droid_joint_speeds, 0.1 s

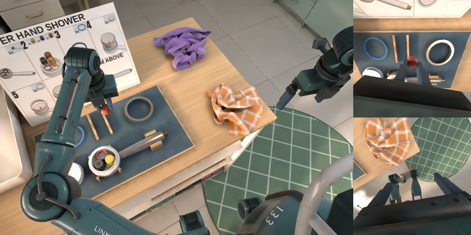R joints 100 42 -66 110 -71 115 -106, 380 -170 219, 0 0 -100, 0 -100 0, 110. L joints 101 53 -91 72 94 -99 22, 536 382 124, 0 0 -100, 4 -100 0, 25. Torso joints 269. Base. Camera 126 265 751, 46 -14 -88, -22 -97 4

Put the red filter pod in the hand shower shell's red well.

[0.00, 0.00, 0.00, 0.00, 0.00, 0.00, 0.00, 0.00, 0.03, 0.72, 0.11, 0.96, 0.01, -0.09, 0.56, 0.82, 0.001, 0.000, 0.000, 0.00]
